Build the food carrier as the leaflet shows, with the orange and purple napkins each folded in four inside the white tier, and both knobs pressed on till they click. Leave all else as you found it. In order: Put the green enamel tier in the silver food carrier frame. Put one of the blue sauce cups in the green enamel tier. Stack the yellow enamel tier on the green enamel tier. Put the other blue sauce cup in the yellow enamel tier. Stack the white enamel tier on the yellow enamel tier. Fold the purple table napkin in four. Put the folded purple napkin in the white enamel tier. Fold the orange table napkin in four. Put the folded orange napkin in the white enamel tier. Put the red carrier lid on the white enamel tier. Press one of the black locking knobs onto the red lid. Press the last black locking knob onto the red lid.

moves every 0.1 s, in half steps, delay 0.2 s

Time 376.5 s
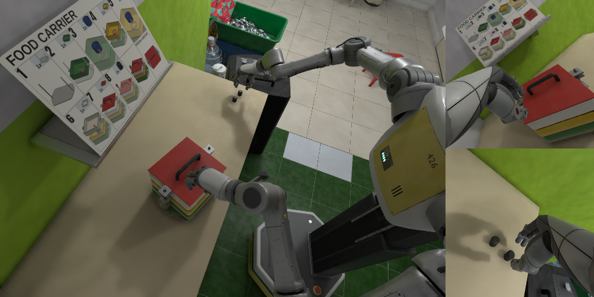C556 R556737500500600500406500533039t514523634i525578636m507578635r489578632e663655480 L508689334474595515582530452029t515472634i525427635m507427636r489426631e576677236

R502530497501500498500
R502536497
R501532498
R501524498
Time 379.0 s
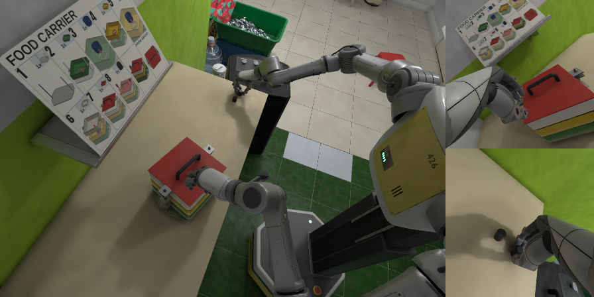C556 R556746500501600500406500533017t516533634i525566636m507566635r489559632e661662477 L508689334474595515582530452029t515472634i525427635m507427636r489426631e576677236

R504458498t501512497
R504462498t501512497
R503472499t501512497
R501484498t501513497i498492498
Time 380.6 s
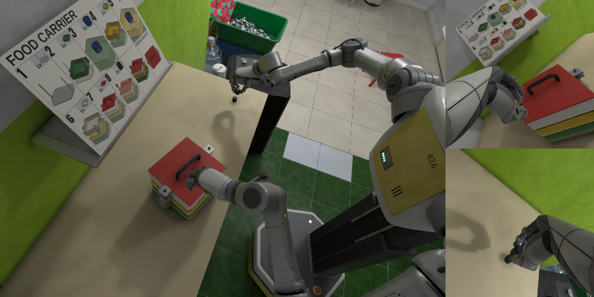C556 R547726478500600501406500534016t516533634i526565636m506566635r489559632e658657479 L508689334474595515582530452029t515472634i525427635m507427636r489426631e576677236

R468460408t501514496
R468462408t501514496
R471464405t501514496
R471462405t501514496
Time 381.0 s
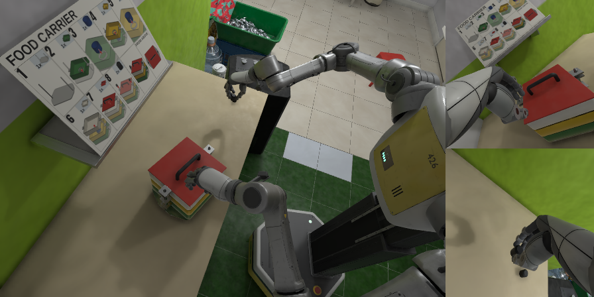C556 R540718459500600501406500534016t516533634i526565636m506566635r489559632e649663476 L508689334474595515582530452029t515472634i525427635m507427636r489426631e576677236

R471462405t501514496
R470464407t501514496e430520474
R470464407t501514496
R471462405t501514496
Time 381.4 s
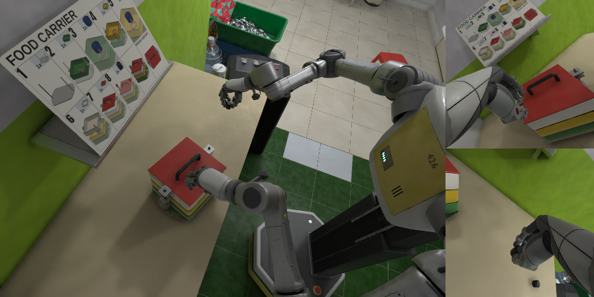C556 R533710438500600501406500534016t516533634i526565636m506566635r489559632e635668471 L508689334474595515582530452029t515472634i525427635m507427636r489426631e576677237

R471462405t500514496
R471464405502498501500t500514496
R471464405t500514496
R471466405t500514496
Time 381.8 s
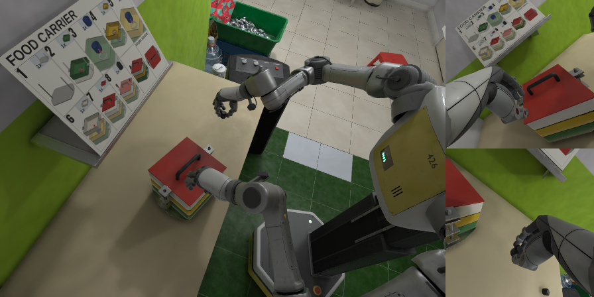C556 R526703418500600501406500533016t516533634i526565636m506566635r489559632e619673462 L508689334474595515582530452029t515472634i525427635m507427636r489426631e576677237

R470474404t500514496i498490496e419508440
R471486402t500514496e424506436
R474496409t500514496m501496499e437508434
R478504423t500514496i498490497e452510440
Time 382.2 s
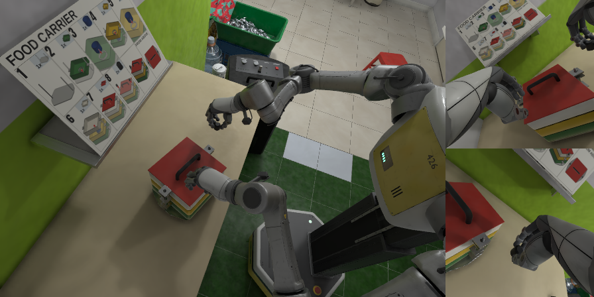C556 R519698397500600502406500533016t516533634i525565635m506565635r489559632e602675449 L508689334474595515582530452029t515472634i525427635m507427636r489426631e576677237

R485506443t500514496e467508453
R491506463t500514496e479504467
R497504477t500514496e488502481
Rt500514496
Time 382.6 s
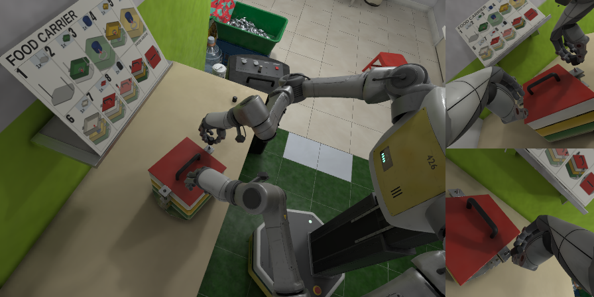C556 R515699383500600502406500533017t516533634i525566636m507566636r489559632e594677438 L508689333474595515582530452029t515472634i525427635m507427636r489426631e576677236

R501498498499500502500t500514496
Rt500514496
Rt500514496
R504500500t500514496
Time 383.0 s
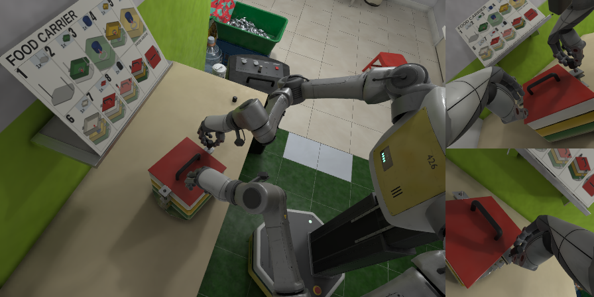C556 R514699382500600501406499533017t516533634i525566636m507566636r489559632e594677437 L508689333474595515582530452029t515472634i525427635m507427636r489426631e576677236

R504504500502500501500t500514496
R502508501t500514496
R502512501t500514496
R503512499t500514496
R503510499499500502500t500514496m499495498
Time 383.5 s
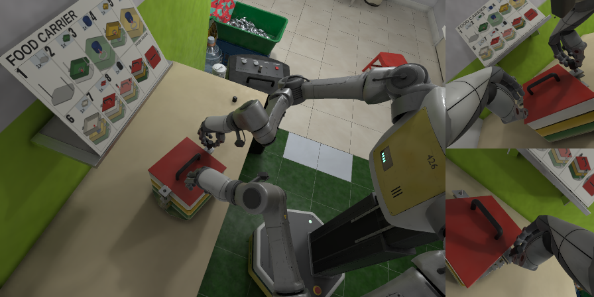C556 R514701382499600502406499533017t516533634i525566636m507566636r489559632e594678438 L508689333474595515582530452029t515472634i525427635m507427636r489426631e576677236

R503506499t500514496
Rt500514496
Rt500514496
Rt500514496
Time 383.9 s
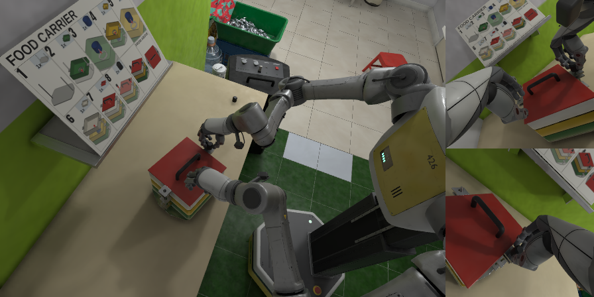C556 R514703382499600502406498533016t516533634i525566636m506566636r489559632e595679438 L508689333474595515582530452029t515472634i525427635m507427636r489426631e576677236

Rt500514496
R503502499t501526491i498483494m500492497
R503510499t504541481i496474489m500487494
R503516499t506547475i495471486m500485493
R503518499t506547474i494470485m499483492
R501522498t506547474r500499500
